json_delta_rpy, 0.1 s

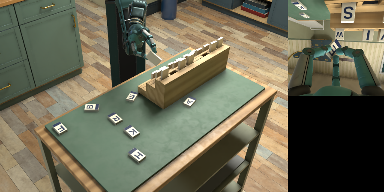R 524 171 1079, 76 54 -36, -38 82 43, 20, tips 0 -24 152, 7 4 146, -20 12 153. Base. Camera 1662 196 1776, -77 -4 -63, -5 100 0

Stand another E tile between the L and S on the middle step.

{"arm": {"position": {"x": -5.1, "y": 7.4, "z": -1.6}, "rotation": {"roll": -5.5, "pitch": -0.7, "yaw": 4.8}, "grip": 0.03}}
